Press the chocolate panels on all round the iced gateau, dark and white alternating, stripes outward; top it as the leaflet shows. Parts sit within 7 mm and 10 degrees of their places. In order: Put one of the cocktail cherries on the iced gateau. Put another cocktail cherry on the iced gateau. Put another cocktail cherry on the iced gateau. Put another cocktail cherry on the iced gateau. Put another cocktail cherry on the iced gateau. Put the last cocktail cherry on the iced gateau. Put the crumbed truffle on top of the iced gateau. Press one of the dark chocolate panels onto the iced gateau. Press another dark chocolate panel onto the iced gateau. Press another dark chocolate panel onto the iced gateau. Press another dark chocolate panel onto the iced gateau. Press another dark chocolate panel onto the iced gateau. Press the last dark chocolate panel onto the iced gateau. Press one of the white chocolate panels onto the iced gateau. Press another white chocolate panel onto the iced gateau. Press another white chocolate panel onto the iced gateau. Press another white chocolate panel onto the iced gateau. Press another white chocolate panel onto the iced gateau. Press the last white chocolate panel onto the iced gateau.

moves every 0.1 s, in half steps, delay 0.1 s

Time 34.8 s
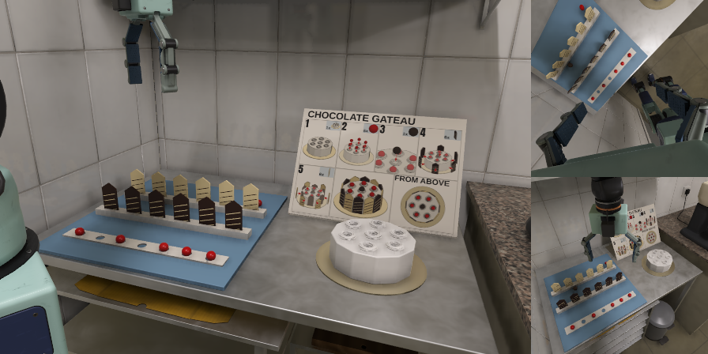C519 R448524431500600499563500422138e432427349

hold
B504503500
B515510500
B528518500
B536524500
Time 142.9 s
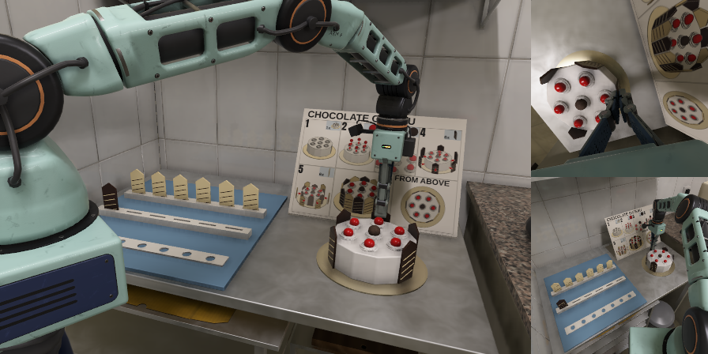C519 R567591451499600498541503591003e508492395

hold
hold
hold
R498500498498500500510
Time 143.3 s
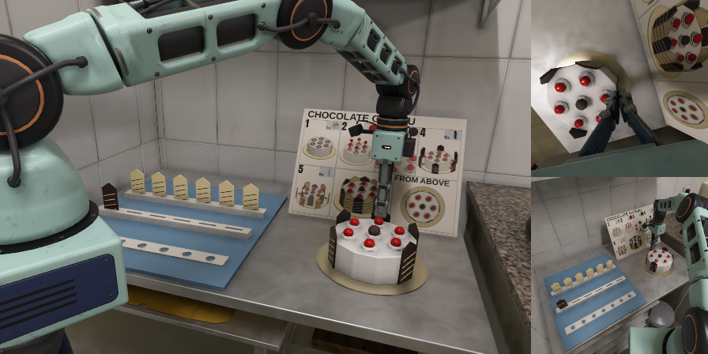C519 R567591451499600498541502591003e508491394

R498500498500500500506
R500500498500500500500
hold
R500500502
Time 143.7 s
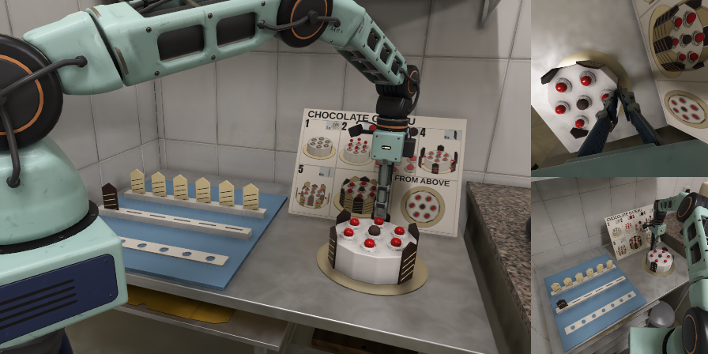C519 R567591450499600498541502591012e508491394

hold
hold
hold
R498466502
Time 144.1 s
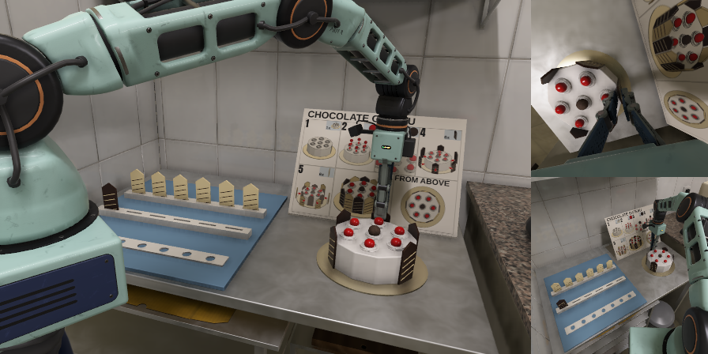C519 R567591450499600498541502591012e508491394

R489432506
R446430513
R399452522500498500500
R374472524500496500500
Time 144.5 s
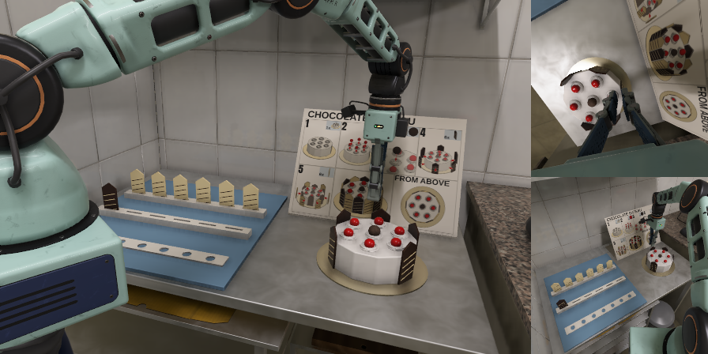C519 R556579453499600498541502591012e502476393

R368484525
R370496524500498502500
R366498525500496502500
R368498523
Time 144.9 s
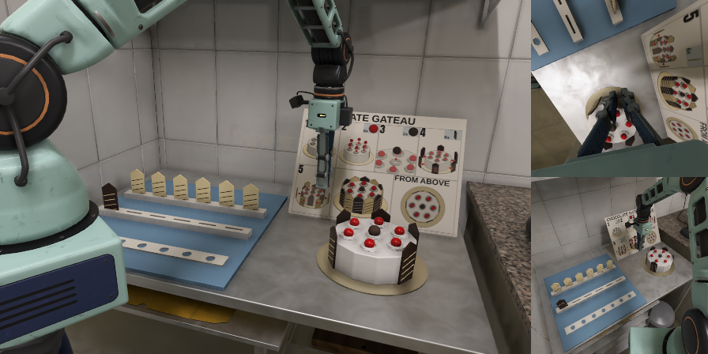C519 R527576458500600499539501592012e491461394

R366500525500498502500
R368500525500498502500
R370500524500496502500
R368500523
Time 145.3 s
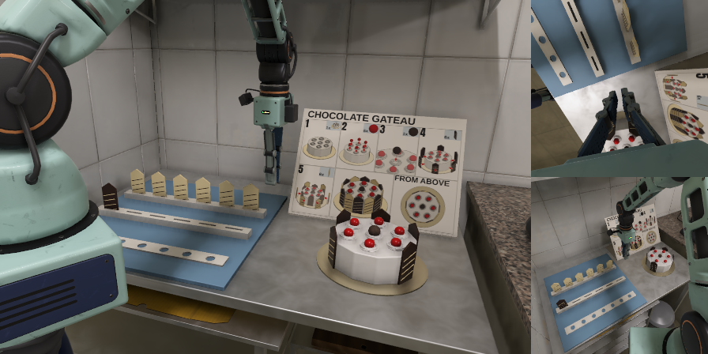C519 R502576463500600499537501593012e481455396

R368498525502498500500
R368498525502496500500
R370498524
R368500525500498502500
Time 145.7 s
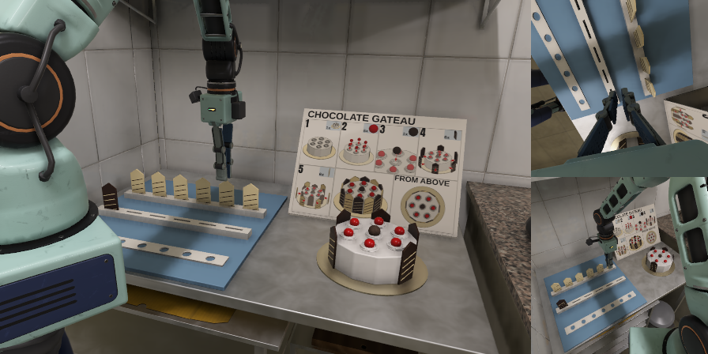C519 R470576469500600499535500594012e466450402

R366500525500498502500
R370500524502496502500
R368498523
R370498524500498500500
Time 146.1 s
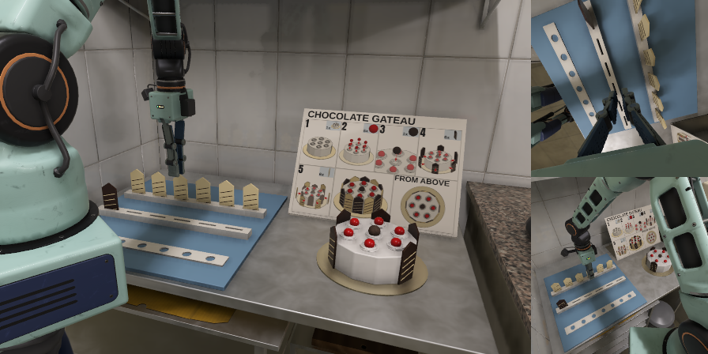C519 R445576473500600500533500594012e456450406

R366500525500498500500
R368504525502496500500
R375506522
R398510519500498502500
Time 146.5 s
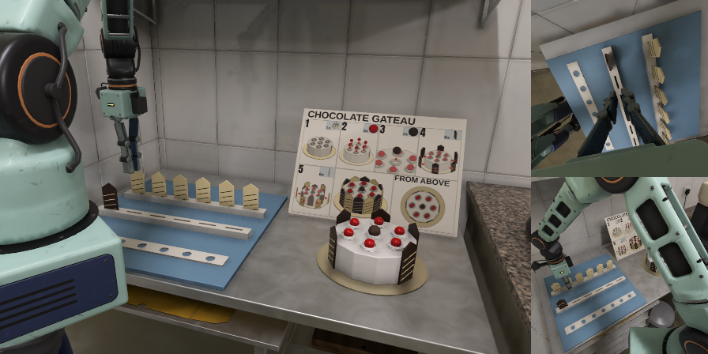C519 R416576479501600500531500595012e443453413

R426516513500498502500
R462512506
hold
hold
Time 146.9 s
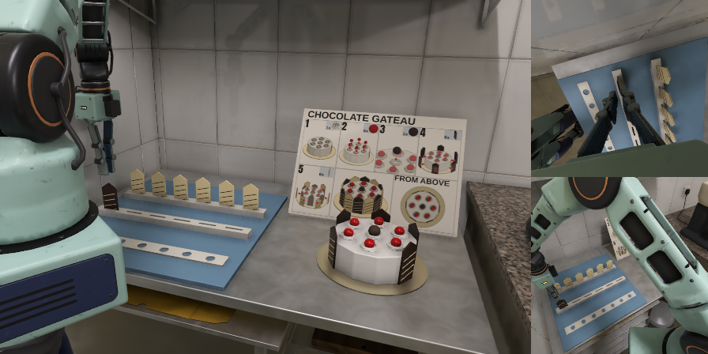C519 R402579481500600500530500595012e434457417

hold
R500520500
R500540500
R502546500
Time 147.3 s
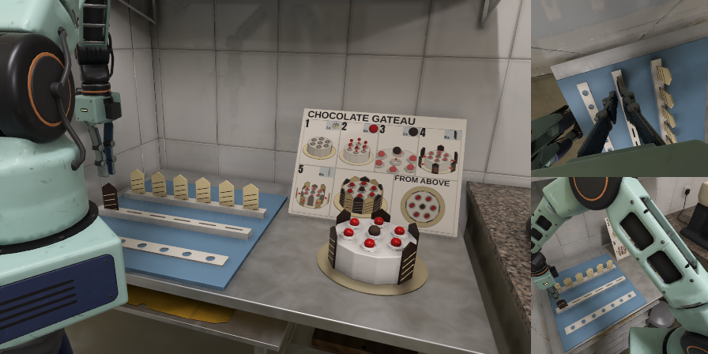C519 R402581481500600500530500595012e434458418

R502540500
R500528500
R500520500
R500510500
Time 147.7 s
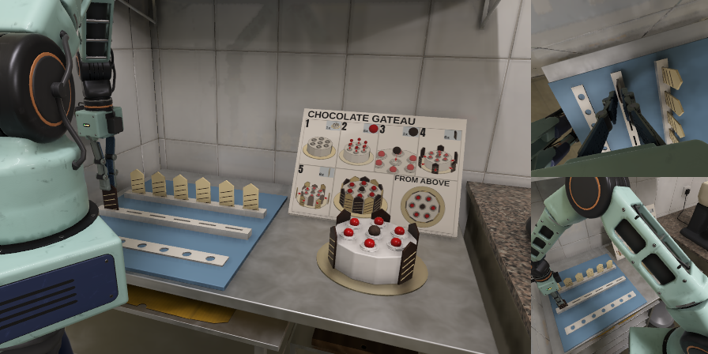C519 R402590481500600500530500595012e433463422

hold
hold
R500500500500500500488
hold
hold
